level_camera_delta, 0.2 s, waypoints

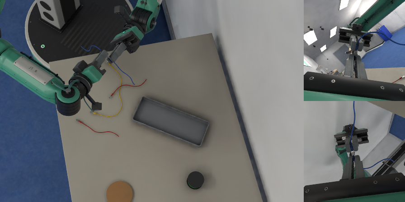R -99 1442 732, 44 26 86, -61 79 7, 4. L -70 1464 733, -46 -24 -85, -60 80 9, 5. Camera 1703, 4 93 37, 100 -4 0

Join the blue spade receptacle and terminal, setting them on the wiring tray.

R501501501500500500496 L502502495500501500496
